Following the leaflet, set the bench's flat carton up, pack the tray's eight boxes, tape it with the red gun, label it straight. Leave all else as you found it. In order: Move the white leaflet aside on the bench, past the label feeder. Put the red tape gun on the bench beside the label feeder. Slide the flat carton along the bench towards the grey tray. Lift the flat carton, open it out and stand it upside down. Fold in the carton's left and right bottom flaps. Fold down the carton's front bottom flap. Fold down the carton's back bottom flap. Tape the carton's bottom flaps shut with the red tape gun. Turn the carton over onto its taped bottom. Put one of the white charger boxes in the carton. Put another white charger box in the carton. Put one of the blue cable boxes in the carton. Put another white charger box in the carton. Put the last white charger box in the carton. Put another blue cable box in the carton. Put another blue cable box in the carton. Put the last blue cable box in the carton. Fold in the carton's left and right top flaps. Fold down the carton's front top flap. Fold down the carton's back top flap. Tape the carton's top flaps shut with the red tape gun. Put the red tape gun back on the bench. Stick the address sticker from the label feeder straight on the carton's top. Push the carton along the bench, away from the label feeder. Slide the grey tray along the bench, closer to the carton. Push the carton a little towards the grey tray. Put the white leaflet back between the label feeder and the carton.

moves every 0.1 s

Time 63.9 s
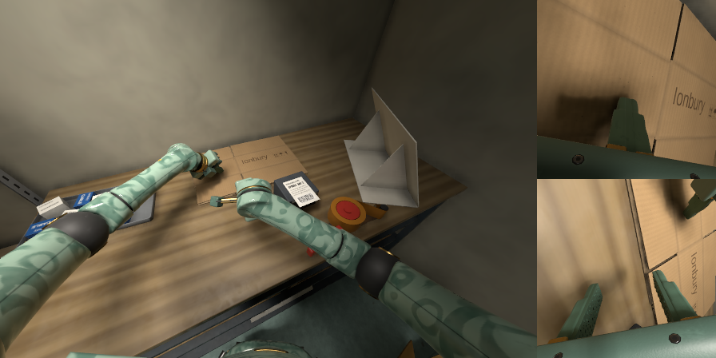C545 R476618341475577559472436571060e553596278 L448629387530577557578446532000e406580289 E503545

L500503499
L500503499
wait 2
L499503498
L496503496
L493503494
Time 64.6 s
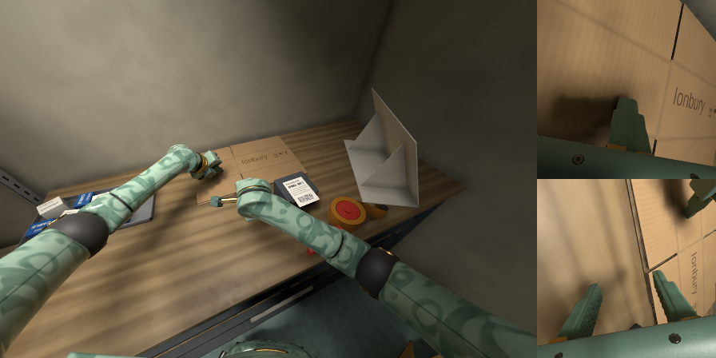C545 R476618341476577559472436571060e553596278 L448629387530576557578445531000e405581288 E503545

L488503491
L485503488
L483503487
L481503486
L480503485
